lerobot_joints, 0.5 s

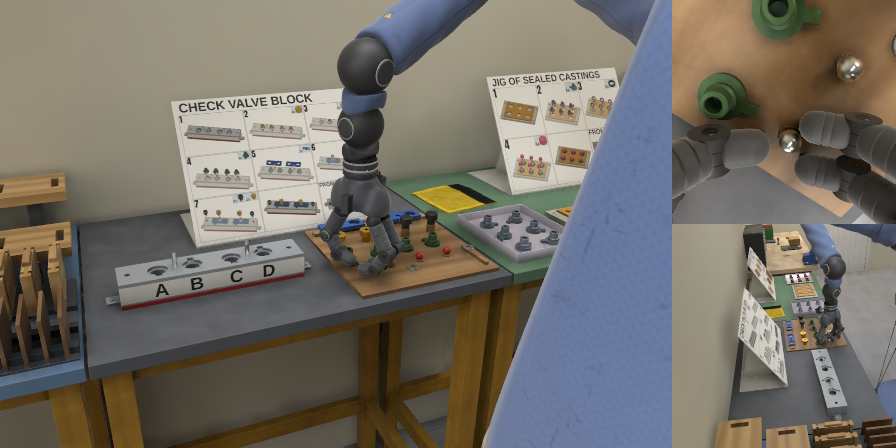R joints 117 31 -127 126 -60 6 -11, 604 -146 17, 0 -1 -100, -98 -18 0, 16, tips 0 -20 159, 15 19 161, -15 18 160. Torso joints 639. Camera -52 579 520, 65 -65 -39, -71 -70 0
{"j1.pos": 117.2, "j2.pos": 31.3, "j3.pos": -127.2, "j4.pos": 126.3, "j5.pos": -60.0, "j6.pos": 5.9, "j7.pos": -11.3, "grip.pos": 11, "thumb_x.pos": 0.0, "thumb_y.pos": -20.4, "thumb_z.pos": 158.7, "index_x.pos": 15.2, "index_y.pos": 18.9, "index_z.pos": 160.7, "middle_x.pos": -15.2, "middle_y.pos": 18.2, "middle_z.pos": 160.1, "t1.pos": 639.5}

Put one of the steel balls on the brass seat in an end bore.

{"j1.pos": 116.7, "j2.pos": 31.2, "j3.pos": -127.3, "j4.pos": 126.3, "j5.pos": -59.8, "j6.pos": 5.2, "j7.pos": -11.2, "grip.pos": 11, "thumb_x.pos": 0.0, "thumb_y.pos": -20.0, "thumb_z.pos": 158.7, "index_x.pos": 15.2, "index_y.pos": 19.0, "index_z.pos": 160.6, "middle_x.pos": -15.2, "middle_y.pos": 18.1, "middle_z.pos": 160.2, "t1.pos": 639.5}
